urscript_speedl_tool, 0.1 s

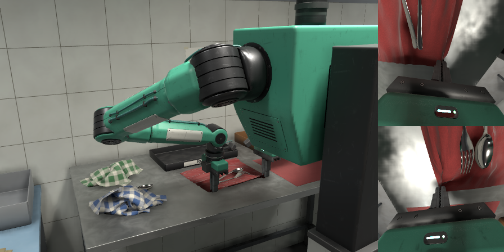R 300 545 1204, -1 100 2, -49 -3 87, 2. L 80 545 1084, -1 100 4, 48 4 -88, 3. Base. Camera 567, -1 27 96, 100 3 0

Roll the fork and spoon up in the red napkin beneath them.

speedl(in_tool([0.001, -0.020, 0.010, -0.16, -0.01, 0.00]), a=5) # right
rq_move(246) # right
speedl(in_tool([-0.002, 0.021, 0.011, 0.15, 0.01, 0.00]), a=5) # left
rq_move(245) # left
set_base([0.000, 0.000, 0.00])
